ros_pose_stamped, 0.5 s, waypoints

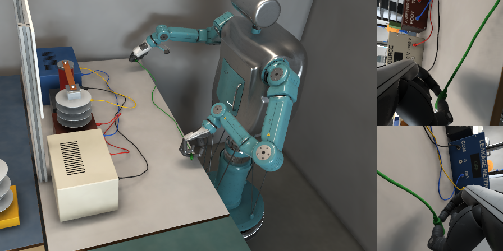R 383 -573 63, 16 -50 -85, 94 33 -1, 2, tips 18 34 106, 18 58 107, 6 43 65. L 385 210 49, 18 50 -85, -93 37 2, 2, tips 18 -34 106, 19 -57 108, 6 -43 66. Base. Camera 1000 1283 1158, -38 -70 -61, -91 39 13
right_pose: {position: {x: 0.3835, y: -0.5735, z: 0.0632}, orientation: {x: 0.556, y: 0.786, z: -0.162, w: 0.217}}
right_gripper: {position: 0.0016}
right_thumb: {thumb_x: 0.0177, thumb_y: 0.0340, thumb_z: 0.1059}
right_index: {index_x: 0.0184, index_y: 0.0579, index_z: 0.1075}
right_middle: {middle_x: 0.0064, middle_y: 0.0434, middle_z: 0.0653}
left_pose: {position: {x: 0.3845, y: 0.2097, z: 0.0490}, orientation: {x: -0.536, y: 0.798, z: 0.162, w: 0.222}}
left_gripper: {position: 0.0018}
left_thumb: {thumb_x: 0.0180, thumb_y: -0.0336, thumb_z: 0.1060}
left_index: {index_x: 0.0188, index_y: -0.0573, index_z: 0.1075}
left_middle: {middle_x: 0.0065, middle_y: -0.0435, middle_z: 0.0664}
base: {forward: 0.0000, left: 0.0000, turn_left: 0.000}

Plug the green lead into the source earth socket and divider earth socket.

right_pose: {position: {x: 0.4480, y: -0.4707, z: 0.0808}, orientation: {x: 0.396, y: 0.880, z: -0.114, w: 0.237}}
right_gripper: {position: 0.0000}
right_thumb: {thumb_x: 0.0181, thumb_y: 0.0385, thumb_z: 0.1040}
right_index: {index_x: 0.0194, index_y: 0.0534, index_z: 0.1050}
right_middle: {middle_x: 0.0064, middle_y: 0.0449, middle_z: 0.0638}
left_pose: {position: {x: 0.4544, y: 0.2244, z: 0.0789}, orientation: {x: -0.372, y: 0.888, z: 0.123, w: 0.239}}
left_gripper: {position: 0.0000}
left_thumb: {thumb_x: 0.0181, thumb_y: -0.0371, thumb_z: 0.1040}
left_index: {index_x: 0.0192, index_y: -0.0518, index_z: 0.1044}
left_middle: {middle_x: 0.0065, middle_y: -0.0447, middle_z: 0.0632}
base: {forward: 0.0001, left: -0.0001, turn_left: 0.000}
